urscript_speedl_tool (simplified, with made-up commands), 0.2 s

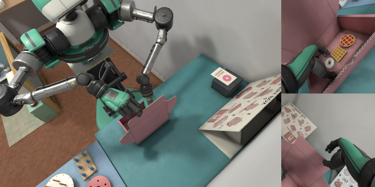R -126 586 317, 38 90 -23, 76 -44 -48, 32, tips 15 24 124, 23 70 125, 6 70 126, -10 40 66, -21 39 60. L -91 876 441, 0 100 -2, -30 2 95, 66, tips 15 -3 124, 24 -84 125, 6 -84 125, -10 -41 65, -22 -39 59. Camera 1633, -14 82 56, 98 17 0

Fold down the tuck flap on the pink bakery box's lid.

right: speedl(in_tool([-0.001, 0.000, 0.000, 0.00, 0.00, 0.00]), a=5)
right: rq_move(171)
right: set_thumb([0.000, 0.000, 0.000])
right: set_index([0.000, 0.000, 0.000])
right: set_middle([0.000, 0.000, 0.000])
right: set_ring([0.000, 0.000, 0.000])
right: set_little([0.000, 0.000, 0.000])
left: speedl(in_tool([0.001, 0.000, 0.005, 0.00, 0.00, 0.00]), a=5)
left: rq_move(127)
left: set_thumb([0.004, -0.052, -0.003])
left: set_index([-0.005, 0.024, 0.000])
left: set_middle([-0.001, 0.031, -0.007])
left: set_ring([0.000, 0.000, -0.013])
left: set_little([0.002, -0.003, -0.012])
